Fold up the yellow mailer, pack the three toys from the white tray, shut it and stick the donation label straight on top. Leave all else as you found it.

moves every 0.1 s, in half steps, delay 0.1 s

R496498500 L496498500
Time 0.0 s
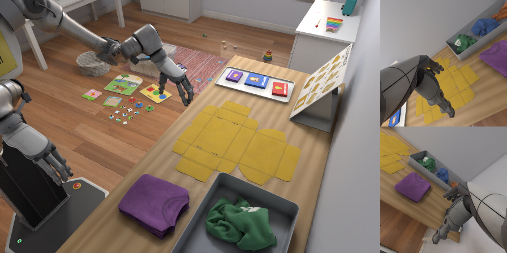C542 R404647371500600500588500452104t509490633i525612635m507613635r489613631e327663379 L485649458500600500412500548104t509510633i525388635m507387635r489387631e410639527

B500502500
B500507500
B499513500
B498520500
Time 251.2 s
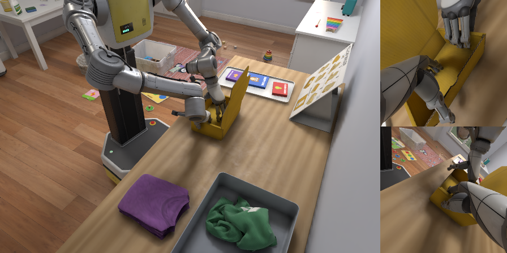C542 R511705470500600497533503594003t523572626i528593633m506590640r484587634e434607437 L527708510487598517440478577104t508519628i525383633m507383631r488387631e528667608

R504506498i498485499m500483498r502484498e512484503
R506500501t504517489e510484503
Rm500483497e512486505
Ri498486499
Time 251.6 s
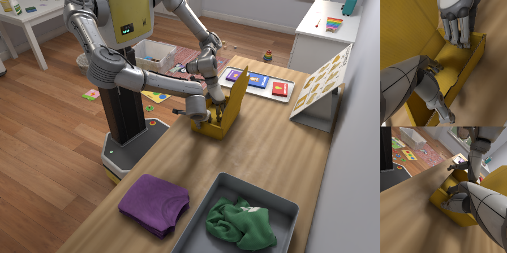C542 R511705471499600496534504594004t522570628i528591633m506588640r484585634e435606437 L527708510487598517440478577104t508519628i525384633m507384631r488387631e528668608

Rt504519488
hold
hold
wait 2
R502502496t503514492i499491499m500490498r502491499
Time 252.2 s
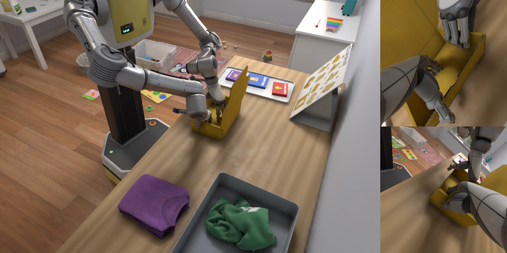C542 R511704471498600495534506594004t522569628i528590633m506588640r484584634e436605438 L527708510487598517440478577104t508519628i525383633m507384631r488387631e528667608

Ri502513500m500515501r499514501
Ri505535494m500544495r496542494
R504500498t503512493i506543488m500555487r495545490
R506498503t503512493i504529490m500538488r496533490
R506496505t503514491i502518490m500522489r497520490
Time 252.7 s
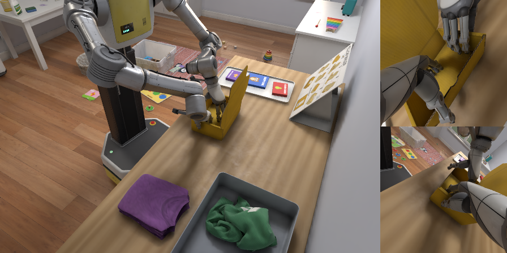C542 R511705469498600494535506594034t523574626i532621629m506627637r480620631e435604438 L527708510487598517439478577104t508519628i525384633m506384631r488387631e528667608

Rt504515489
R506496505t504517488
R506494505502502500500t504518487
R506494505504504498500t505520484
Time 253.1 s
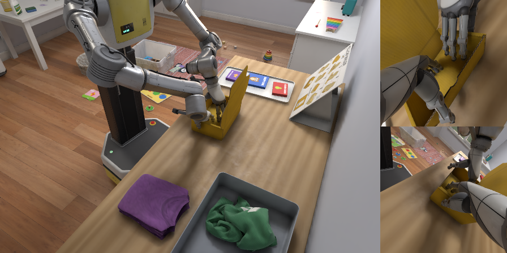C542 R511705469498600494535507593052t524576625i534639619m506648626r477640621e435604437 L527708510487598517439478577104t508519628i525384633m506384631r488387631e528667609

R506502499513508493500t505521483
R507510491521514490500 Li501494496m501493499r500490494
R507514485525516488500t505519483
R507516487523516488500t505519482 Lt500501500i501493496m502493499
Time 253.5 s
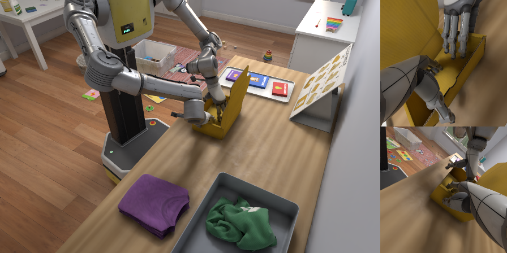C542 R511706468501600502539498592045t525583620i534639619m506649626r477640621e432609436 L527708510487598517439478576104t508519628i524383632m505384631r488386630e528667609

R507518493515512493500t504516483 Lt500501499i502495497m503493499
R506518501506506497500 Li501496498m504492500
R508518505t503511488 Lm504492501
R507522507t502509490i500498501e513514509 Li500499500m505491501
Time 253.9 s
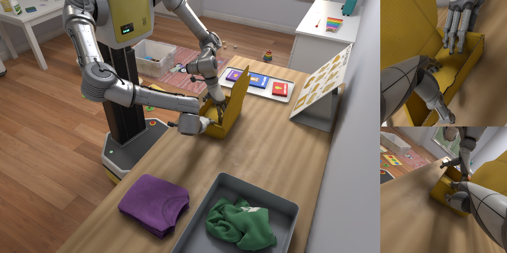C542 R512710466507599513545485588036t528593611i534641618m506649626r477641619e426619437 L527709511487597518438478576104t508520627i525376628m504381628r488377625e527667609

R505528507t502508491r501498501e517514510 Li500501501m506491501
R505534507t502507492i500496503r501497502 Li500502501m506491501
R507532511t502507493i500496504m500498501r501496503 Lm507490501
R511530515t501506495i500494505r500495503
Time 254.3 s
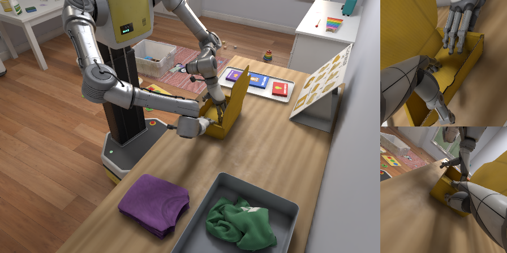C542 R512711466509598515544482588037t528594610i534642616m506651624r478642618e427621437 L527709511487598518438478575104t508520627i525377629m504380628r488377625e528668608

R512530519t501505495i500493506m500496502 Lm508489501
R514528523493504507500t501505496i500491507r500495503
R512522521t501504497i500491507r500497503 Lm509488500
R511516517t501504497i500490507
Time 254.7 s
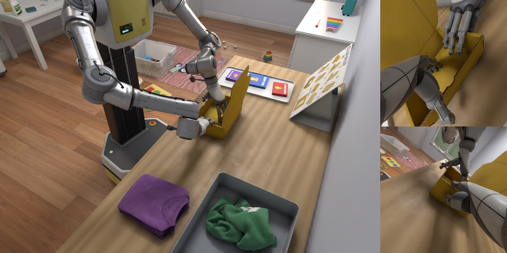C542 R512711467510598517544480588036t528593611i534642616m506647626r478639620e427622438 L527708510487598518438478575104t508520627i525378629m505379630r488377625e528668608

R507510511i500490507 Lm509490499
R505506507t501503498i500491506m500501500
R505506507t501502499
Rt500502499i501495504r500499500
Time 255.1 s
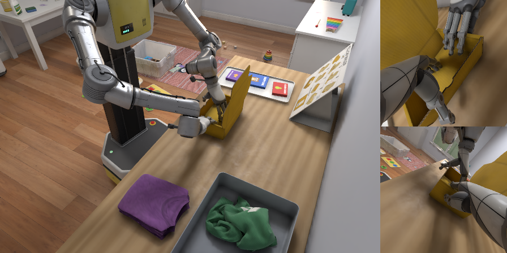C542 R513710467508598516544482588034t527591613i534636621m506648626r478638622e427620437 L527708511488598517438479575104t508520627i525378629m507377629r488377625e528668609

Ri501497503r500500499
Ri501498502r500501499 Lm506492500
R506508505t501503497i501497502r500503499 L496518502t500502500i500498499m506491499r501498499
R504486502i501497502r500502499 L498504500t499505499i500496497m506488496r501495497
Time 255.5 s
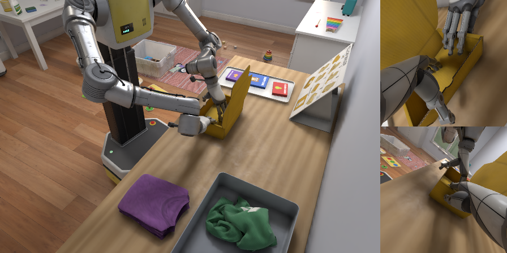C542 R512709467508599515545483588036t527591614i534637621m506648626r478638621e427619437 L527708511487598517438479575104t508520627i525377629m507376629r488377625e528668608

R500456496t501503497r500501499e497454486 L500482498m506488495
R491420485t501502498i500499500e484430476 L496444500m505489495r500497498
R476398476500504504500t500499501i499503497e466424473 L491406507m498500498
R468404477507512507500t499496503i499504497e464438477 L492394517m494507501
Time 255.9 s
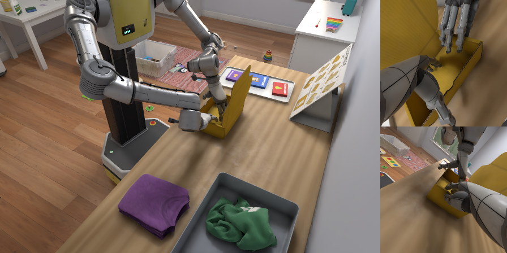C542 R512699465507599513546485588033t527592612i535634623m506648626r478639620e423607432 L527701510484597520439474575104t507524626i525374626m513363624r489372622e531665606

R470426481515520513500t499496503e471462485 L506400529500498500500m494509502
R475452488520526520500i500502499 L534426547498492498500
R478468494526532524500 L562452568498486496500
R480478498528536525500 L579472583497484494500
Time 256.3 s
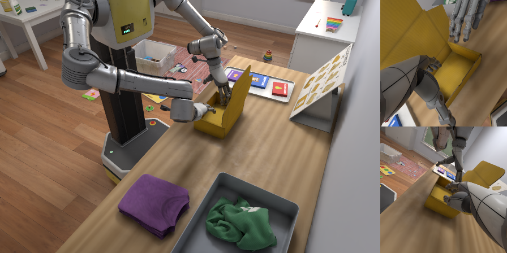C542 R506685462501598521558482580039t526589616i534638620m506648626r478640620e417601430 L529684516484597519438475574104t507525626i525374626m507372626r489372622e535660608

R478476498528536525500 L585478588495482492500
R476476498528536525500e464514493 L585482588495482492500
R474476498528536525500e454528494 L585482588495482492500
R474478498528536525500e454522494 L585484586497482492500
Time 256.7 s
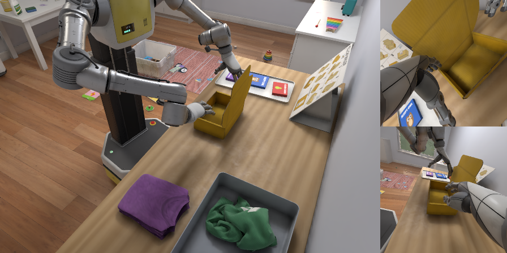C542 R502680462492591542579481558039t526588616i534639619m506648626r478640620e410600428 L547680533487598513428481566104t507525626i525374626m507373626r489372622e537656627

R474476498528536525500e458512494 L583486584497482492500
R476478500528536525500e454514496 L581492583495484492500
R476476498528536523500e452514498 L583490584495484492500
R472478498528536523500e452506498 L581490585495482492500
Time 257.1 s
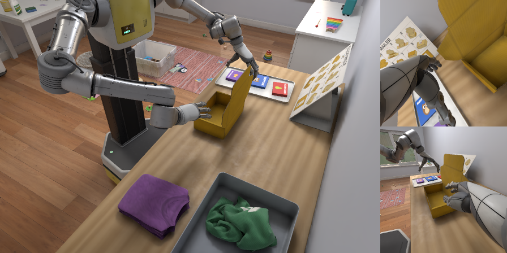C542 R497675462490579561594488531039t526588616i534639619m506648626r478640620e400603426 L564677550491599508419488558104t507525626i525374626m507373626r489372622e536651645

R470480497528536525500e456504498 L579494583495482492500
R472478498528536525500e452504500 L579494581495482492500
R474476500528536523500e450502502 L579494579495484492500
R472476500528536523500 L577494581495484492500
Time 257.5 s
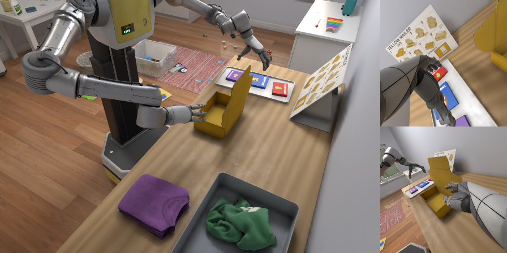C542 R492669462496563577600502504039t526588616i534639619m506648626r478640620e389603426 L582675568495600503412494547104t507525626i525374626m507373626r489372622e532645660

R472478500528536525500e454486502 L572496577495484492500
R472478500528534525500e458484502 L546496548
R472478502528534525500e458476502 L517498518500496496500
R472476500528536523500e455478506
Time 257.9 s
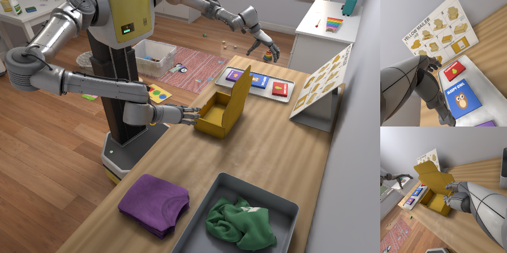C542 R487664462508547588596521480039t526588616i534639619m506648626r478640620e378600426 L596675582499600499408499539104t507525626i525374626m507373626r489372622e529641668

R470476499528536523500e455472506
R468476501528536525500
R472478504526534522500
R484484503517520514500
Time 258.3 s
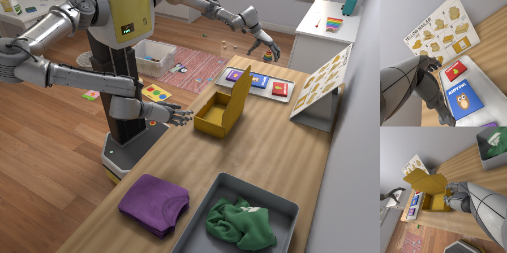C542 R481658462528530591580545461039t526588616i534639619m506648626r478640620e367590428 L596674582500600500408500538104t507525626i525374626m507373626r489372622e529641668

hold
R498500502
R498500502500500500500
hold
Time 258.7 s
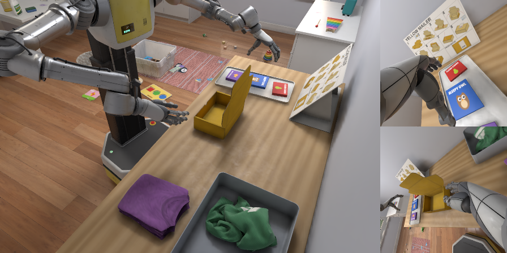C542 R480657462532526591576551459039t526588616i534639619m506648626r478640620e367589428 L597674582500600500408500538104t507525626i525374626m507373626r489372622e529641668

hold
hold
hold
R498500500
hold
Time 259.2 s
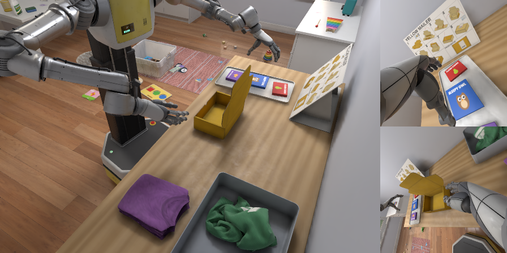C542 R480657462532526591576551459039t526588616i534639619m506648626r478640620e367589428 L597674582500600500408500538104t507525626i525374626m507373626r489372622e529641668

R496498502
hold
hold
hold
R498504500 L498504502
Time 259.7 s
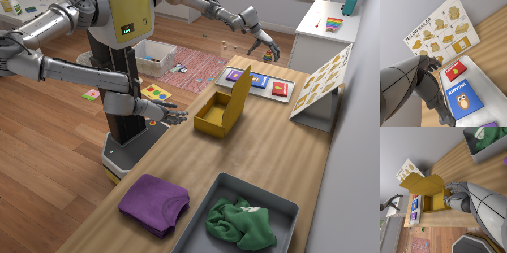C542 R479657462532526591576551459039t526588616i534639619m506648626r478640620e366589428 L596674582500600500408500538104t507525626i525374626m507373626r489372622e529641668

R498518500e504520498 L498518502e502516498
R498534502e504536498 L498534502e502534498
R500544502e504546498 L498544500e502546496
R500542500e504546498 L500542500e502546496
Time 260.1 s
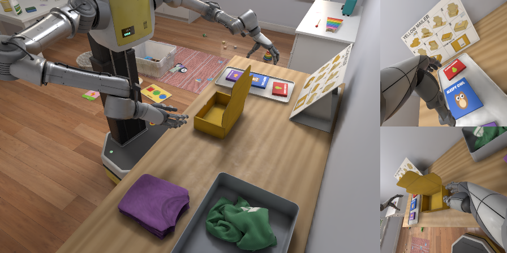C542 R479662462532526591576551459039t526588616i534639619m506648626r478640620e367592428 L596680582500600500408500538104t507525626i525374626m507373626r489372622e529644668

R498536502e502542500 L500536502e504542496
R498522502e500526500 L498520502e504526498
Re500512500
R498498500
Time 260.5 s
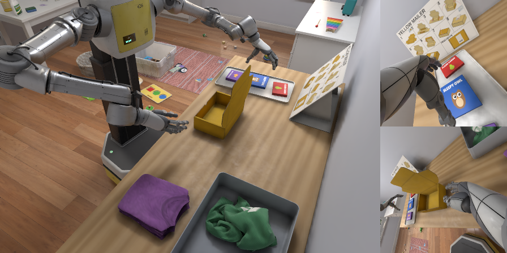C542 R480668462532526591576551459039t526588616i534639619m506648626r478640620e366600428 L597686582500600500408500538104t507525626i525374626m507373626r489372622e529652668

hold
hold
L498506500
L498536502
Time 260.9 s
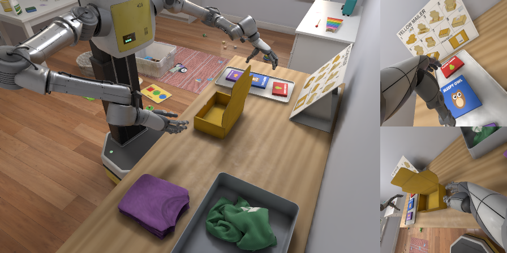C542 R479668462532526591576551459039t526588616i534639619m506648626r478640620e366600428 L596687582500600500408500538104t507525626i525374626m507373626r489372622e529652668

R498498502 L498568502
L496582502500498502500
L496578502
L496560500
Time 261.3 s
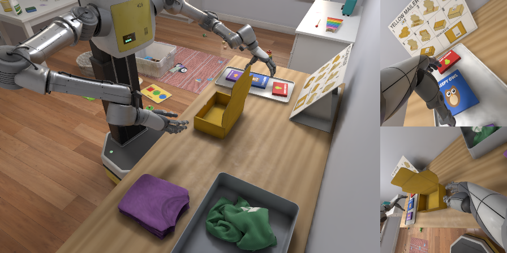C542 R479668462532526591576551459039t526588616i534639619m506648626r478640620e366600428 L596702582499600500407499537104t507525626i525374626m507373626r489372622e524660666

L498542500
L498532502
L498530502
L498518502
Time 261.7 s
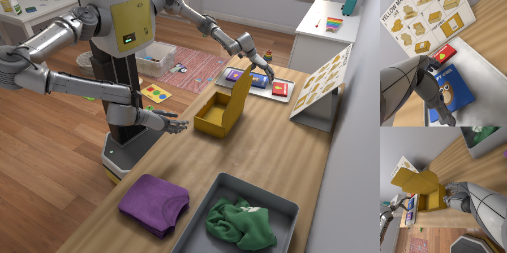C542 R479668462532526591576551459039t526588616i534639619m506648626r478640620e366600428 L596710582499600500407499537104t507525626i525374626m507373626r489372622e522664665

hold
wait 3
Lt500496501i500503502m500504503r500504503
Lt501495501i500504503m500505503r500505504
Lt501495501m500505503r500505504
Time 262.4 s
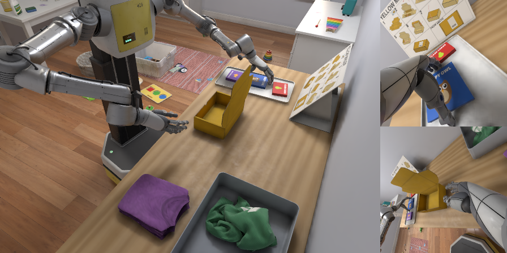C542 R479668462532526591576551459039t526588616i534639619m506648626r478640620e366600428 L596711582499600500407500537104t507524626i525374626m507373627r489373623e522664665

Lt501496502i500504503m500505503r500506503
Lt500496503i500504503m500505503r500506503
Lt500496503i500505503m500504503r500506503
Lt500499500i500505503m500505503r500504503
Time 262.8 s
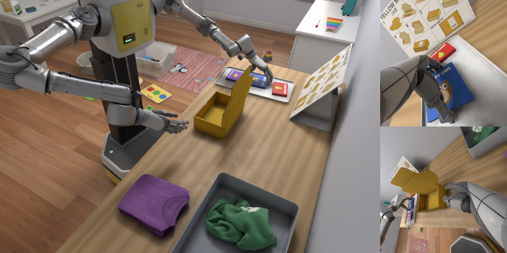C542 R479668462532526591576551459039t526588616i534639619m506648626r478640620e366600428 L596711582499600500407500537104t508518629i525380630m507381632r489381628e522664665

Lt499507497i500506504m500505503r500504503
Lt499508496i499500500m500506502r500499499
Lm500506502
L498502502m500506501
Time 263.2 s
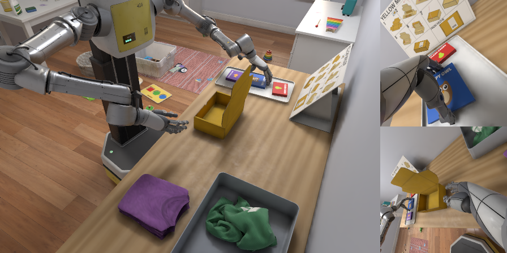C542 R479668462532526591576551459039t526588616i534639619m506648626r478640620e366600428 L596711582500600500407500537104t507522627i525384633m507384634r489384631e522664665

Li500499499
Lm500506501
Lt500497501i500502501m500501500
Lt500490504i500506503m500503501r500501500
Lt499483506i500510504m500506501r500502501
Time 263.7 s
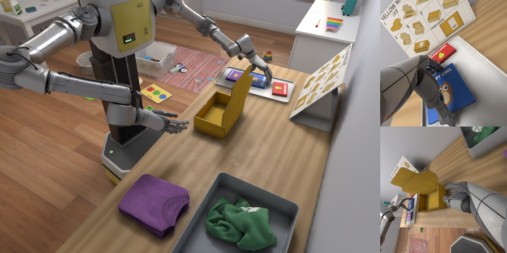C542 R479668462532526591576551459039t526588616i534639619m506648626r478640620e366600428 L596711582500600500407500538104t507524626i524382632m507386634r489382628e522664665

Lt499483505i500510503m500507501
Lt499481504i500512503m500511501
L498490502t499481503i500513504m500512501r500502501
L500464502t499482503i499514504
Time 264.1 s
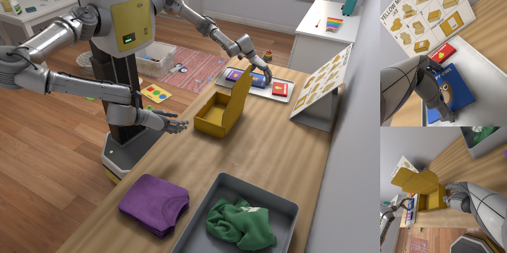C542 R479668462532526591576551459039t526588616i534639619m506648626r478640620e366600428 L596710582500600500407500537104t508517629i525385633m507386634r489383629e522664665

L492442495500508500500t499484503i499516505m499514502
L477434486500524500500t499485502r500503501
L462436475500538500500t499485502
L453438466500550500500t499485502
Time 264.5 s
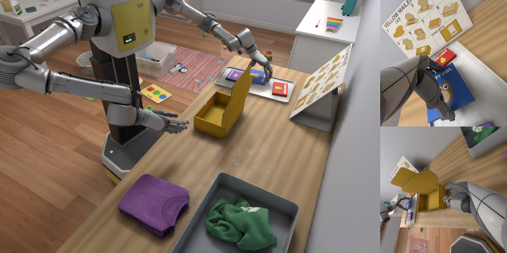C542 R479668462532526591576551459039t526588616i534639619m506648626r478640620e366600428 L594701581500600500410500544104t508515630i525384634m507385635r489384629e524659667

L447444461500556500500t498485502
L445450461498558502500t498485502
L447460461498558502500t498485502
L447472459498558502500t498485502
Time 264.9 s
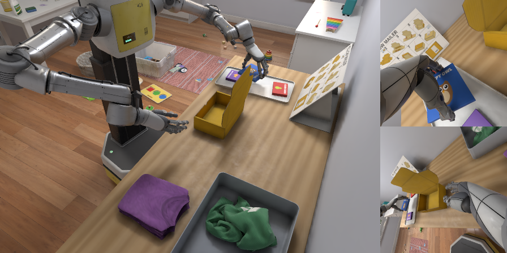C542 R479668462532526591576551459039t526588616i534639619m506648626r478640620e366600428 L583689572500600500437500578104t508516630i525384634m507385635r489384630e530645672

L445482459498558502500t498485502
L445488461498558500500t498485502
L445492461500558500500t498485502
L445494461500558502500t498485502
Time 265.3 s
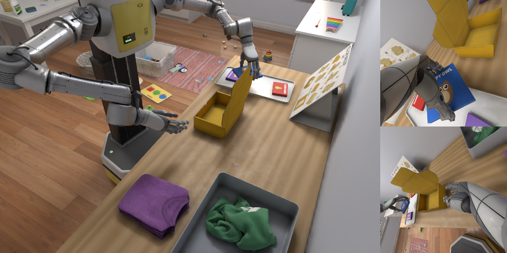C542 R479668462532526591576551459039t526588616i534639619m506648626r478640620e366600428 L572686563501600500474500597104t508516630i525384634m507385635r489384630e535638669

L445494461500558502500t498485502r500503501
L445494461498558502500t498485502m500513501
L446494457498556502500t498485502i498516504
L446494451500552502500t497485502
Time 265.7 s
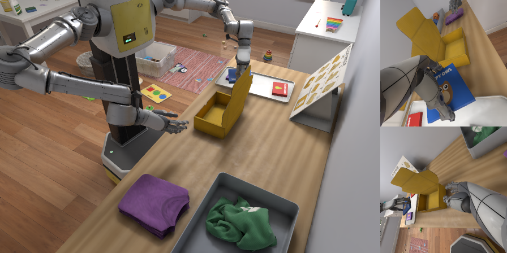C542 R479668462532526591576551459039t526588616i534639619m506648626r478640620e366600428 L562686556500600500511500599104t508516630i525384634m507385635r489384630e540637664

L445496441500544502500t497485502
L446498429500536500500t497485502
L447500415498526500500t497485502r501503501
L450500403498516500500t497486502
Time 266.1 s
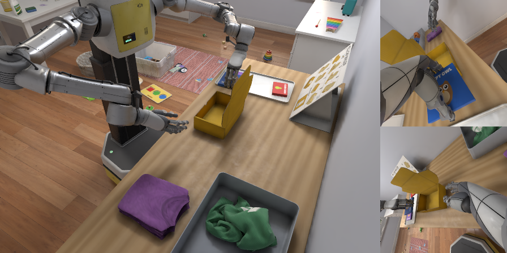C542 R479668462532526591576551459039t526588616i534639619m506648626r478640620e366600428 L550686542500600500545500590104t508516630i525385634m507385635r489384630e547643646

L449502393500508500500t497486502
L450504385t497486502
L448504381498500500500t497486502
L450504383t497486502i499516504
